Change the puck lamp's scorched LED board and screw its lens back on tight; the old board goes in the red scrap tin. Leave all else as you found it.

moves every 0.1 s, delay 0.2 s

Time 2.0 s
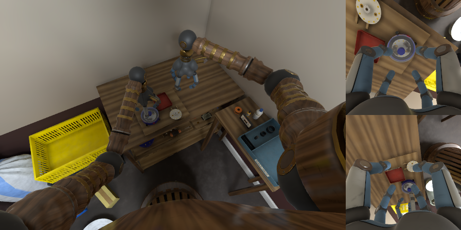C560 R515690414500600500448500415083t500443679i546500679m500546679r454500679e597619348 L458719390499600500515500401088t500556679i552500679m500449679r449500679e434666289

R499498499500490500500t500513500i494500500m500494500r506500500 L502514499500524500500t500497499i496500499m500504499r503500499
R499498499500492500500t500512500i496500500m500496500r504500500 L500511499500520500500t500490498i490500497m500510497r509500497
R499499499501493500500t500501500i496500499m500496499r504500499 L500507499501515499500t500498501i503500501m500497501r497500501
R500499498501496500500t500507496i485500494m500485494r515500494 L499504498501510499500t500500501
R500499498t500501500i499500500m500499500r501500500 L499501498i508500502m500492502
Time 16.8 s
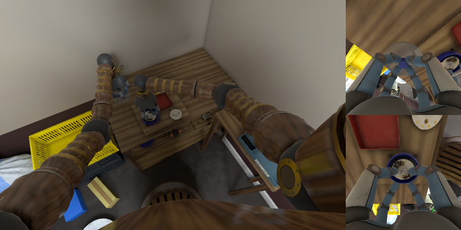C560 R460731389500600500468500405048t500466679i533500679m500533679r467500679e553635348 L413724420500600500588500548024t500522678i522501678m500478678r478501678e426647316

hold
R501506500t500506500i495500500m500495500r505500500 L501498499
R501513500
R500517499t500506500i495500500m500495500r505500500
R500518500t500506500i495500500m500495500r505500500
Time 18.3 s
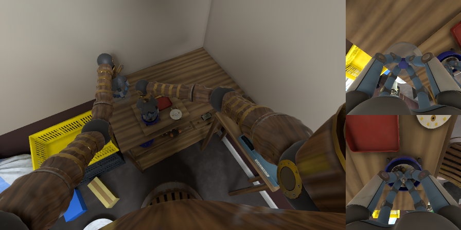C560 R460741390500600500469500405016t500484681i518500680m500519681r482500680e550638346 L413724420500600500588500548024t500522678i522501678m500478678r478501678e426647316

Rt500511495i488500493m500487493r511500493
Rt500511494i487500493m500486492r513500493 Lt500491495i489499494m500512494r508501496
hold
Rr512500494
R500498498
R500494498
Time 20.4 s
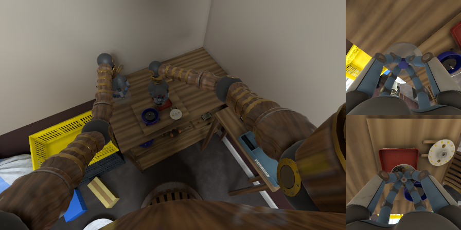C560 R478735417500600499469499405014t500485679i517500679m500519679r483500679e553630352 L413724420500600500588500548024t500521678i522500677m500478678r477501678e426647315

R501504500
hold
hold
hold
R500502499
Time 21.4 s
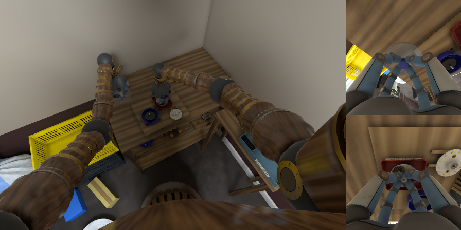C560 R481743421500600500469500405014t500485679i517500679m500519679r483500679e548631351 L413724420500600500588500548024t500521678i522501677m500478678r477501678e426647315

hold
R501499498
hold
hold
Rt500507497i490500495m500490495r509500496 Li490499495r508501496
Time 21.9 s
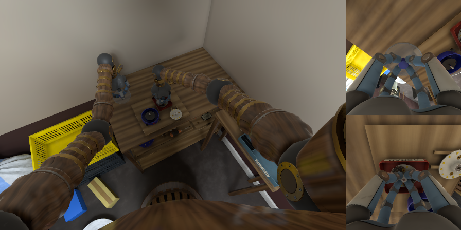C560 R481746421500600500469500405014t500485679i517500679m500519679r483500679e545632350 L413724420500600500588500548024t500521678i522501677m500478678r477501678e426647315

Rt500502499i497500499m500496499r503500499
Rt500499500i501500500m500501500r499500500
Rt500499500i501500500m500501500
R501497498t500498499i502500499m500502499r498500499
R501495498t500498499i502500499m500502499r498500499e495495503
R501491499t500493499i506500499m500506499r494500499
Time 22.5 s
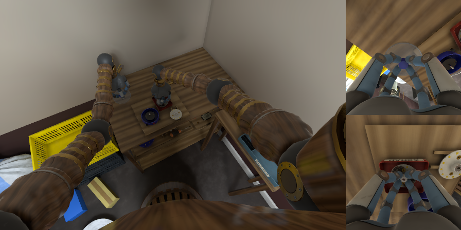C560 R481746421500600500469500405017t500483680i519500680m500520680r481500679e545632350 L413724420500600500588500548024t500521678i522500677m500477678r477501678e426647315

R501485498t500489500i510500500m500510500r489500500
R504481494t500485500i514500500m500514500r485500500
R510478488m500509500r490500500
R520482478t500494500i506500500r494500500
R528489470r498500501e545508491
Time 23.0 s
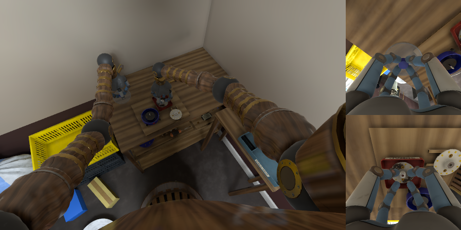C560 R482739420500600500469500405042t500469679i530500678m500531679r469500678e551630351 L413724420500600500588500548024t500521678i522500677m500477678r477501678e426647315

R533495465e546510487
R534499463499501500500e543511483
R532501465
R528501469
R519502477
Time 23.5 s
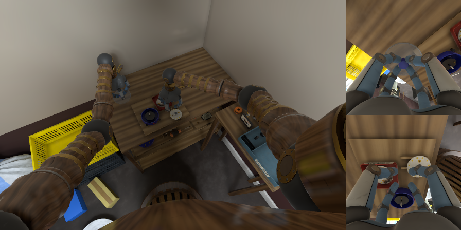C560 R497735403500600501468501405048t500466679i533500678m500534679r466500679e577635344 L413724420500600500588500548024t500521678i522500677m500477678r477501678e426647315

R511503486
R505502493
Li491501495m501513493r508500496
R500500499
hold
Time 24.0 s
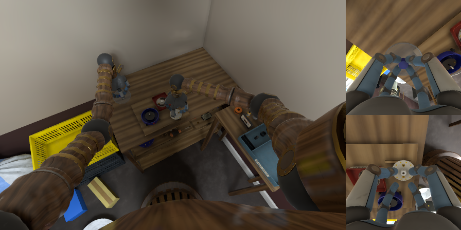C560 R504736394500600500468500405048t500466679i534500678m500534679r466500679e589639337 L413724420500600500588500548024t500521678i522500677m500478678r477501678e426646316

R500500498t500503500i498500500m500498500r503500500
R500505499t500505500i496500500m500496500r505500500
R500511499t500505500m500496500r506500500
R499515499t500505500i496500500m500496500r506500500
R499517499t500505500i496500500m500495500r506500500 Lt499490495i490499496r507501497
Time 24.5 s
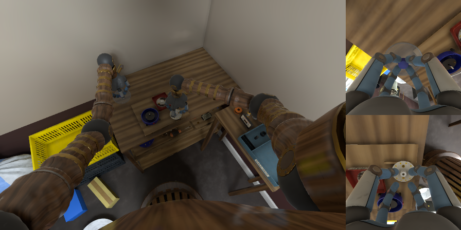C560 R505738394500600500468500405043t500470679i531500679m500532679r469500679e588639337 L413724420500600500588500548024t500521678i522501677m500478678r477500677e426647316

R499513499t500505500i496500500r506500500
R500507499t500505500i496500500m500495500r506500499
R500502498t500505500i496500500m500495500r506500499
R500500498t500505500i496500500m500495500r506500500
Rt500505500i495500500m500495500
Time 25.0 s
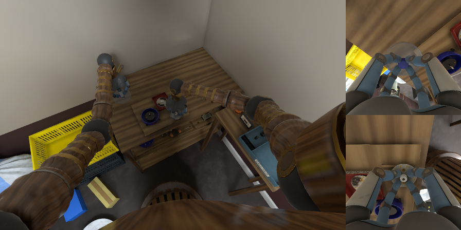C560 R504745394500600500468500405029t500477679i526500679m500526679r477500679e585642336 L413724420500600500588500548024t500521678i522500678m500477678r477501678e426647316

Rt500505500i495500500m500495500r505500500
Rt500505500i495500500m500495500r506500500
Rt500506500i495500500m500495500r506500500
Rt500501499i499500499m500498499r502500499
Rt500504497i495500497m500494496r506500496
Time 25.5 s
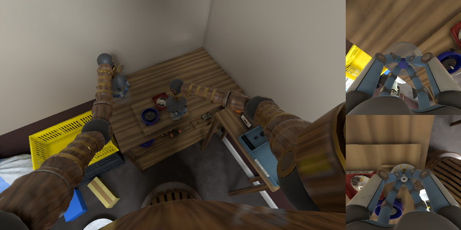C560 R504745394500600500468500405016t500484680i520500679m500520680r484500680e585642336 L413724420500600500588500548024t500521678i522500678m500477678r477501678e426647316

Rt500507495i490500494m500489493r510499493
Rt500509495i488500494m500487493r513500493
R500499499
hold
R500498499
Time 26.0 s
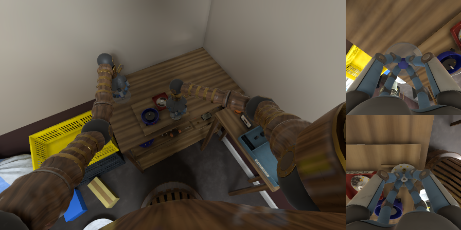C560 R504745394500600500468500405014t500485679i519500678m500519678r485500679e585642336 L413724420500600500588500548024t500521678i522500678m500477678r477501678e426647316

R500494499
R500488499
R500480499
R498473498
R492473498
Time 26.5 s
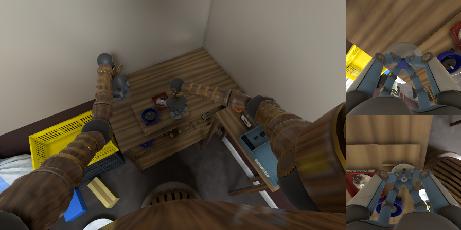C560 R504742394500600500468500405014t500485679i519500678m500519678r485500679e586641336 L413724420500600500588500548024t500521678i522500678m500477678r477501678e426647316

R485478497
R473487496e479494514
R461494495
R454498494
R452501494500499500500
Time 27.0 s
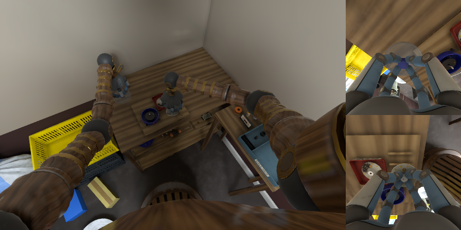C560 R495731394500600500468500405014t500485679i519500678m500519678r485500679e584638340 L413724420500600500588500548024t500521678i522500678m500477678r477501678e425647316

R451501494
R453501493
R459501494
R466500495e466494506
R477499497
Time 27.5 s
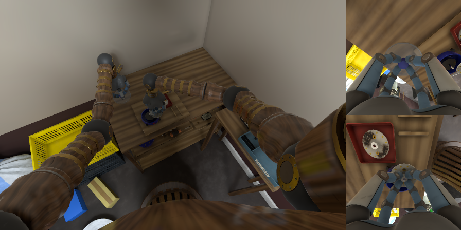C560 R469732391500600499469500405014t500485679i519500678m500519678r485500679e563637346 L413724420500600500588500548024t500521678i522500678m500477678r477501678e426647315

R487499498
R495499498
hold
hold
Rm499489494r512499493
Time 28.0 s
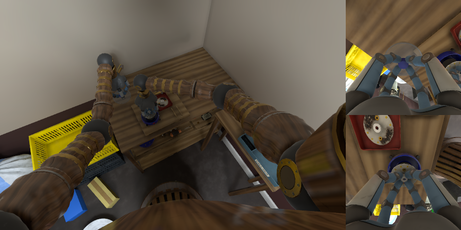C560 R460732391500600500469500405014t500485679i519500678m500519678r485500679e552636348 L413724420500600500588500548024t500521678i522500678m500477678r477501678e426647315

hold
R500501499
R500503498500501500500
R500504498
R501504498
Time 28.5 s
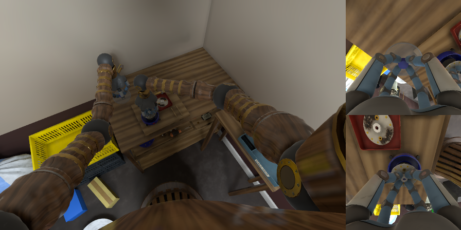C560 R460733391500600500468500405014t500485679i519500678m500518678r485500679e552636348 L413724420500600500588500548024t500521678i522500678m500477678r477501678e426647316

R501504498
R501504499
R500504499
R500504499
R501504499 Lt499490494i489500494m500512493
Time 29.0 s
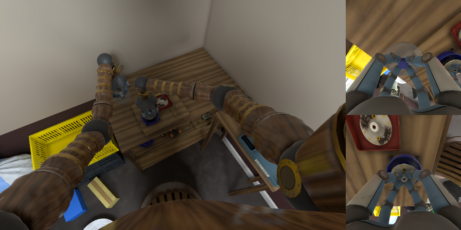C560 R460735390500600500468500405014t500485679i519500678m500518678r485500679e551637347 L413724420500600500588500548024t500521678i522500678m500477678r477501678e426647316

R501504499
R501505498
R501505498
R501504499
R501504500
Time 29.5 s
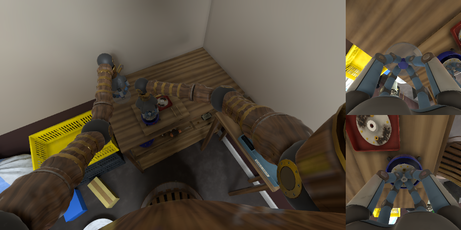C560 R460739390500600500468500405014t500485679i519500678m500518678r485500679e550638346 L413724420500600500588500548024t500521677i521500677m500477678r477501678e426647316

R500504499
R500504499
R500503499i488499494m500489495r512500493
hold
hold
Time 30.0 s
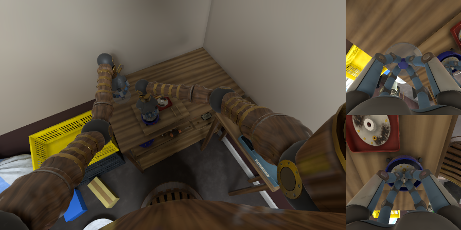C560 R460741390500600500468500405014t500485679i519500678m500519678r485500679e549639345 L413724420500600500588500548024t500521677i521500677m500477678r477501678e426647316

R501499499
hold
hold
R500499499
Rt500505497i492500496m500493496r508500496
R500500499t500501499i498500499m500498499r502500499
